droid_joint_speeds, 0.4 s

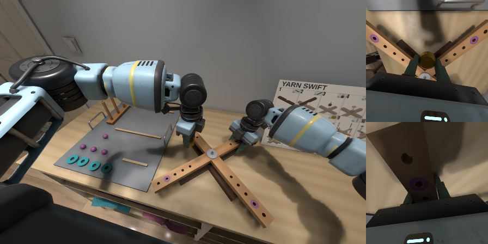R joints 105 25 -84 71 93 -86 -88, 574 -127 22, -16 18 -97, -73 -68 0, 40. L joints 128 23 -100 99 99 -82 151, 489 66 122, 0 0 -100, 97 -24 0, 40. Torso joints 400. Base. Head 14 43. Camera 197 20 490, 71 17 -68, 24 -97 0

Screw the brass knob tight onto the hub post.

[-0.03, -0.01, -0.01, -0.03, -0.01, 0.02, -0.02, 0.66, -0.09, -0.53, 0.05, -0.39, 0.01, -0.01, 0.09, 0.73, 0.011, 0.000, 0.000, 0.000, 0.00, 0.00]
